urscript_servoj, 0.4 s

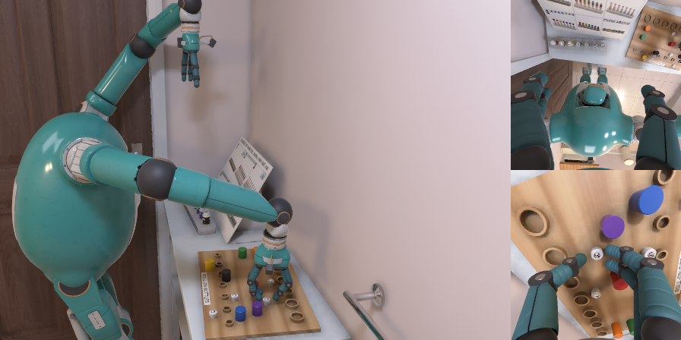R joints 74 89 -89 79 -72 71 26, 418 -540 44, -6 4 -100, -91 41 7, 25, tips 0 -22 145, 12 21 146, -12 21 146. L joints 148 37 -84 62 -42 114 -24, 340 -4 528, 0 0 -100, 0 -100 0, 126, tips 0 75 145, 12 -74 147, -12 -74 147. Torso joints 487. Base. Camera 30 -1487 723, 32 89 -32, 94 -33 3
servoj([1.2991, 1.5562, -1.5456, 1.3728, -1.2604, 1.2386, 0.4565]) # right
rq_move(204) # right
set_thumb([0.000, -0.022, 0.145]) # right
set_index([0.012, 0.021, 0.146]) # right
set_middle([-0.012, 0.021, 0.146]) # right
servoj([2.5774, 0.6392, -1.4678, 1.0762, -0.7314, 1.9851, -0.4185]) # left
rq_move(0) # left
set_thumb([0.000, 0.075, 0.145]) # left
set_index([0.012, -0.074, 0.147]) # left
set_middle([-0.012, -0.074, 0.147]) # left
set_torso([0.487])
set_base([0.000, 0.000, 0.0000])

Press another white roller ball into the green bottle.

servoj([1.2776, 1.5423, -1.5491, 1.3656, -1.2630, 1.2117, 0.4550]) # right
rq_move(227) # right
set_thumb([0.000, -0.016, 0.145]) # right
set_index([0.012, 0.015, 0.146]) # right
set_middle([-0.012, 0.015, 0.146]) # right
set_base([0.000, 0.000, 0.0001])
